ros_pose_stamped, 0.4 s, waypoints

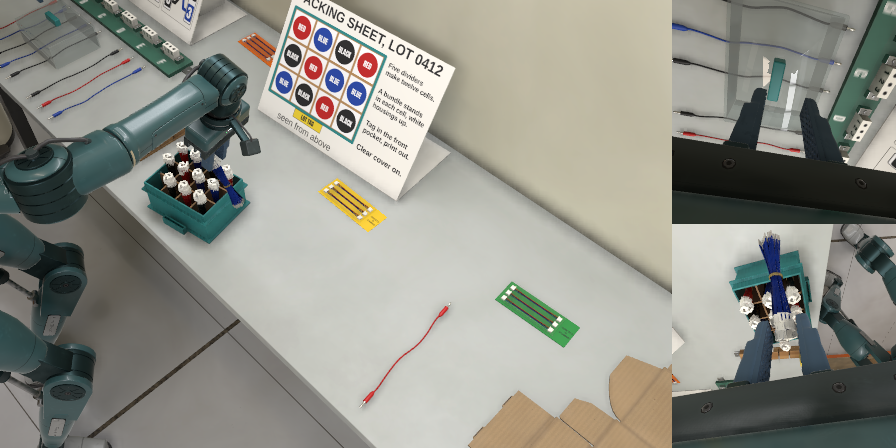R 559 -107 234, -17 19 -97, -75 -66 0, 24. L 235 624 145, 0 1 -100, 86 50 1, 34. Base. Camera 567 -992 1132, 15 60 -78, 97 -23 0
right_pose: {position: {x: 0.5586, y: -0.1074, z: 0.2343}, orientation: {x: -0.904, y: 0.409, z: 0.117, w: 0.054}}
right_gripper: {position: 0.0238}
left_pose: {position: {x: 0.2347, y: 0.6244, z: 0.1446}, orientation: {x: 0.499, y: 0.867, z: 0.004, w: 0.000}}
left_gripper: {position: 0.0338}
base: {forward: 0.0000, left: 0.0000, turn_left: 0.000}

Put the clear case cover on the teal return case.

right_pose: {position: {x: 0.5603, y: -0.1087, z: 0.2332}, orientation: {x: -0.903, y: 0.409, z: 0.119, w: 0.055}}
right_gripper: {position: 0.0138}
left_pose: {position: {x: 0.2363, y: 0.6235, z: 0.1447}, orientation: {x: 0.499, y: 0.867, z: 0.004, w: -0.002}}
base: {forward: -0.0061, left: 0.0050, turn_left: 0.012}
